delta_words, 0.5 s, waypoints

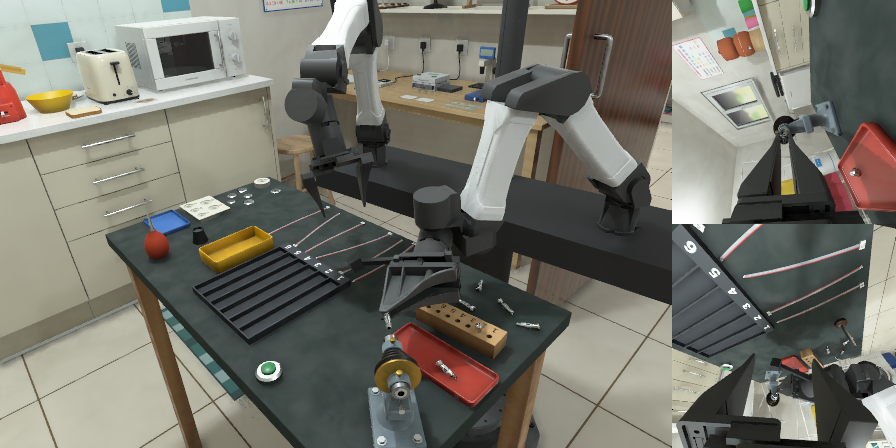R -7 376 765, 21 86 -47, 97 -15 17, 75. L 48 417 507, -32 6 -95, 18 98 1, 11. Camera 1311, -3 47 88, 100 5 0

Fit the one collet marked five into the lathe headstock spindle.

R near 1 tipnear 1 close 1 L left 1 up 2 near 11 tipaway 0 close 2
